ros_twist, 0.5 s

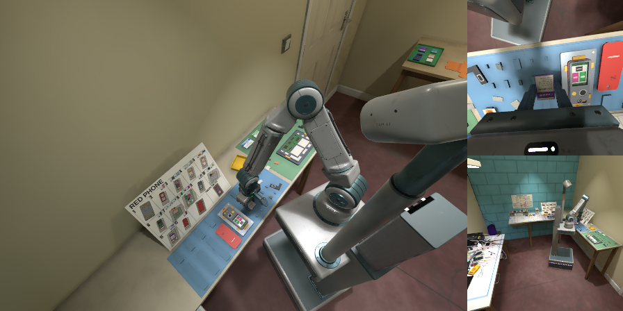R 266 295 70, 0 -1 -100, -36 93 -1, 38. Base. Camera -122 480 985, 58 -21 -79, -43 -90 -8

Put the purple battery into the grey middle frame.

twist: {linear: {x: -0.071, y: 0.130, z: -0.045}, angular: {x: -0.01, y: 0.00, z: 0.06}}
gripper: {position: 0.035}
cmd_vel: {linear: {x: 0.000, y: 0.000}, angular: {z: 0.000}}
